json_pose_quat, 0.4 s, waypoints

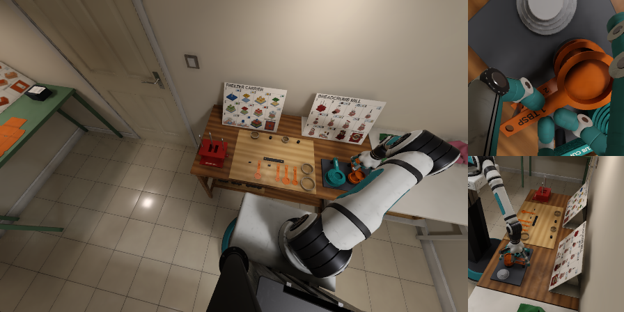R 602 -392 95, 1 -7 -100, -13 99 -7, 16, tips 0 -16 132, 93 -30 143, 9 13 132, -9 13 132, -93 -31 143. Base. Camera 5 204 964, 45 15 -88, 31 -95 0
{"arm": {"position": [0.602, -0.392, 0.095], "rotation": [0.004, -0.064, 0.997, -0.037], "gripper": 0.016, "thumb": [0.000, -0.016, 0.132], "index": [0.093, -0.030, 0.143], "middle": [0.009, 0.013, 0.132], "ring": [-0.009, 0.013, 0.132], "little": [-0.093, -0.031, 0.143]}, "base": [0.000, 0.000, 0.000]}

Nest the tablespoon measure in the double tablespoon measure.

{"arm": {"position": [0.602, -0.392, 0.078], "gripper": 0.001, "thumb": [0.000, -0.013, 0.130], "index": [0.094, -0.031, 0.143], "middle": [0.009, 0.011, 0.131], "ring": [-0.009, 0.011, 0.132]}}
